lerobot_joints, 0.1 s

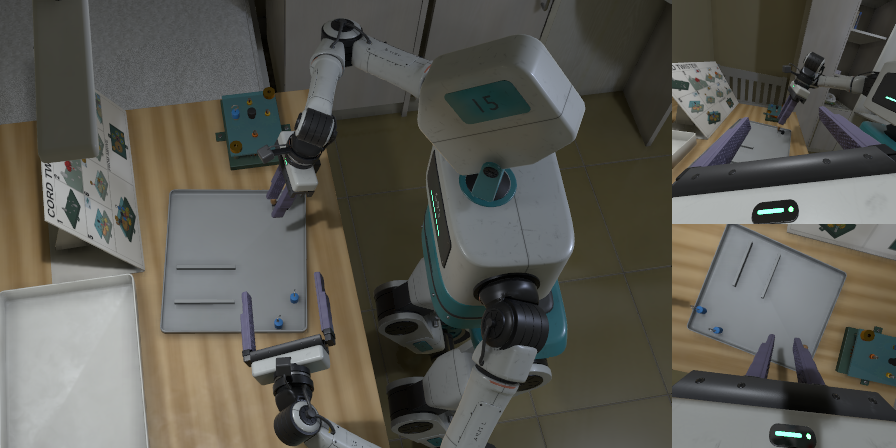R joints 74 45 -65 125 -108 100 63, 433 -159 119, 29 5 -96, 17 -98 0, 34. L joints 31 45 -14 105 -53 72 -37, 438 107 259, 2 -99 -10, -94 -6 33, 128. Torso joints 307. Base. Camera 491 847 1814, -9 -49 -87, -99 10 5
{"right_j1.pos": 74.1, "right_j2.pos": 44.8, "right_j3.pos": -65.0, "right_j4.pos": 124.8, "right_j5.pos": -107.6, "right_j6.pos": 100.5, "right_j7.pos": 63.4, "right_grip.pos": 27, "left_j1.pos": 30.7, "left_j2.pos": 44.8, "left_j3.pos": -14.2, "left_j4.pos": 104.9, "left_j5.pos": -53.2, "left_j6.pos": 71.7, "left_j7.pos": -36.8, "left_grip.pos": 100, "t1.pos": 307.4, "forward.pos": 0.0, "left.pos": 0.0, "turn_left.pos": 0.0}

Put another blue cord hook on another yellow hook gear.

{"right_j1.pos": 76.3, "right_j2.pos": 36.9, "right_j3.pos": -69.5, "right_j4.pos": 127.5, "right_j5.pos": -111.5, "right_j6.pos": 100.8, "right_j7.pos": 72.1, "right_grip.pos": 27, "left_j1.pos": 30.5, "left_j2.pos": 44.8, "left_j3.pos": -14.2, "left_j4.pos": 104.9, "left_j5.pos": -53.2, "left_j6.pos": 71.7, "left_j7.pos": -37.0, "left_grip.pos": 100, "t1.pos": 308.2, "forward.pos": -0.1, "left.pos": 0.0, "turn_left.pos": 0.0}
